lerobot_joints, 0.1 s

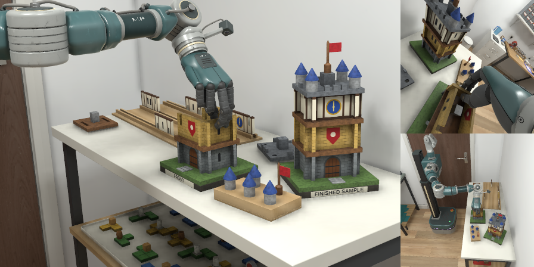R joints 87 65 -88 79 52 -99 105, 552 -521 123, 2 -2 -100, -6 -100 1, 7, tips 15 34 125, 24 56 126, 6 57 125, -10 43 56, -22 42 51. Torso joints 610. Base. Camera -111 -1461 438, 53 80 -28, 83 -56 -4
{"j1.pos": 87.3, "j2.pos": 65.0, "j3.pos": -88.0, "j4.pos": 78.6, "j5.pos": 52.0, "j6.pos": -99.0, "j7.pos": 104.7, "grip.pos": 7, "thumb_x.pos": 15.5, "thumb_y.pos": 34.4, "thumb_z.pos": 124.7, "index_x.pos": 24.2, "index_y.pos": 56.0, "index_z.pos": 126.1, "middle_x.pos": 6.5, "middle_y.pos": 57.2, "middle_z.pos": 125.1, "ring_x.pos": -10.5, "ring_y.pos": 43.1, "ring_z.pos": 56.0, "little_x.pos": -22.0, "little_y.pos": 41.6, "little_z.pos": 50.5, "t1.pos": 610.4, "forward.pos": 0.0, "left.pos": 0.0, "turn_left.pos": 0.0}

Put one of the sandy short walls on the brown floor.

{"j1.pos": 89.1, "j2.pos": 64.9, "j3.pos": -88.7, "j4.pos": 78.7, "j5.pos": 52.5, "j6.pos": -99.9, "j7.pos": 104.2, "grip.pos": 20, "thumb_x.pos": 15.5, "thumb_y.pos": 26.9, "thumb_z.pos": 124.7, "index_x.pos": 23.6, "index_y.pos": 66.2, "index_z.pos": 126.1, "middle_x.pos": 6.5, "middle_y.pos": 64.7, "middle_z.pos": 125.2, "ring_x.pos": -10.5, "ring_y.pos": 42.6, "ring_z.pos": 58.0, "little_x.pos": -21.5, "little_y.pos": 39.6, "little_z.pos": 52.5, "t1.pos": 614.1, "forward.pos": 0.0, "left.pos": 0.0, "turn_left.pos": 0.0}
